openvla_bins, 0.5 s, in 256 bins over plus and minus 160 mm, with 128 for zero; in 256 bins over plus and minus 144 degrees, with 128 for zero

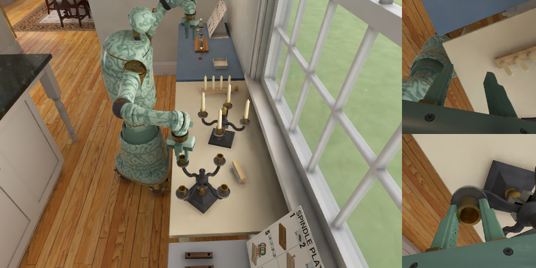R -82 106 1137, 2 75 66, 98 13 -18, 29. L -69 -643 1714, 0 74 67, 86 35 -38, 44. Base. Camera 1023, 0 -74 -68

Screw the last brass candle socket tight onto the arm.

128 128 128 129 167 162 1 128 128 128 128 128 128 102 128 128 128
